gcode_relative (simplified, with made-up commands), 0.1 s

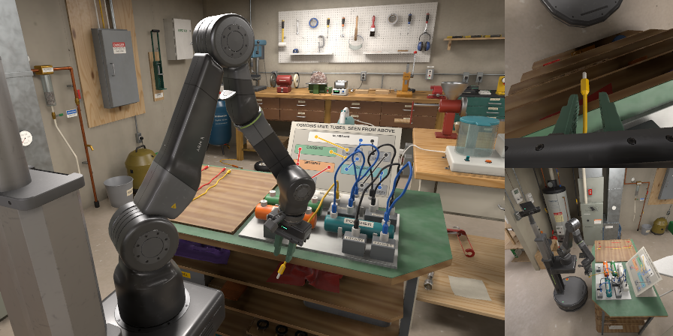R 351 -214 900, 9 18 -98, 20 96 19, 27. Base. Camera -433 -467 1445, 86 37 -33, 39 -92 -2

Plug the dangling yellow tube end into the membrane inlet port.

G91 G1 X0.4 Y1.1 Z-9.7
